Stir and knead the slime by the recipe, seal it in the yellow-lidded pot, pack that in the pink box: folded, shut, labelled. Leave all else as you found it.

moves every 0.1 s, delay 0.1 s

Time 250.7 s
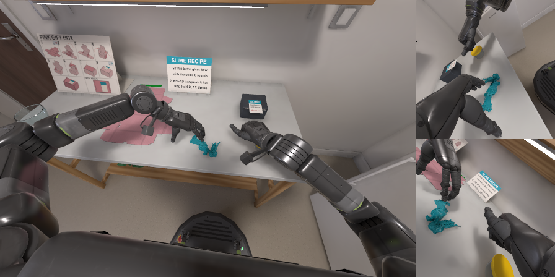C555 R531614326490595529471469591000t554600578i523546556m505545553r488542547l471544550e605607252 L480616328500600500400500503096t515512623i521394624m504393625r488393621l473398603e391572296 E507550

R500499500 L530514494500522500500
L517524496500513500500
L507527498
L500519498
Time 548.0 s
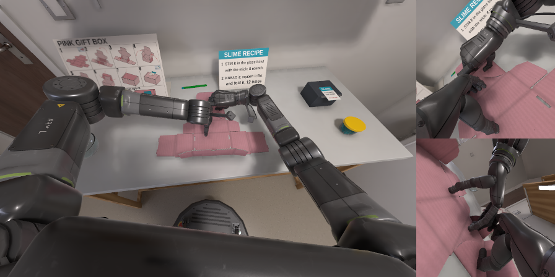C558 R499626369441574532420447472026t516518607i516575607m506544574r490540566l479539559e565597291 L496629346500600501490501401088t513506624i521404625m504403624r488402621l472402606e416561312 E506554

hold
hold
Ri500499501
Rt502500500
hold
hold
hold
Ri500499499
Rt502499499
hold
hold
hold
hold
Rt503499500
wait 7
Rt504499501
hold
hold
R507495501500504491500
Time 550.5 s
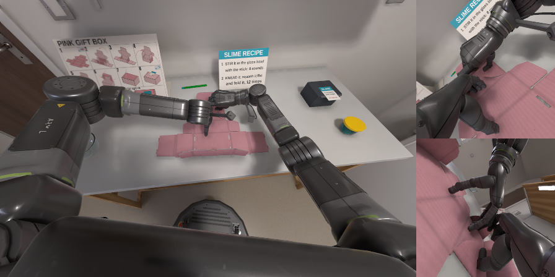C558 R499626369440574532420447472026t517518607i516575607m506544574r490540566l479539559e565597291 L496629346500600501490501401088t513506624i521404625m504403624r488402621l472402606e416561312 E506554

R514484502500508482500
R522480503498511476500e536484501
R526484502495511475500t499500499e529475507
R524485499489504479500t497500499
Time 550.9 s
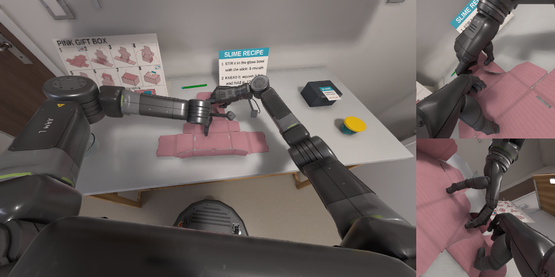C558 R506621369466587536406471482027t520518607i516575607m506544574r490540566l479539559e577591291 L496628345500600501489501401088t513506624i521404625m504403624r488402621l472402606e416561312 E506554

R519479495482497484500i500501500
R516476492477493487500t497500500
R514475491477492489500
R509484493485494493500
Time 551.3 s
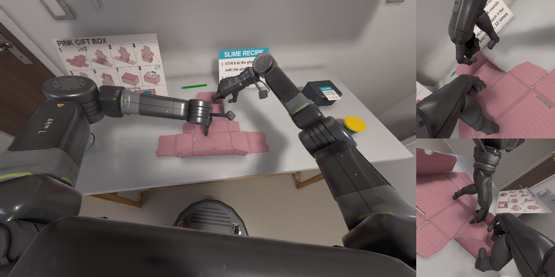C558 R514614367485598515402488484027t517518606i516575607m506544574r490540566l479539559e574579297 L496628345500600501490501401088t513506624i521404625m504403624r488402621l472402606e416561312 E506554

hold
hold
hold
hold
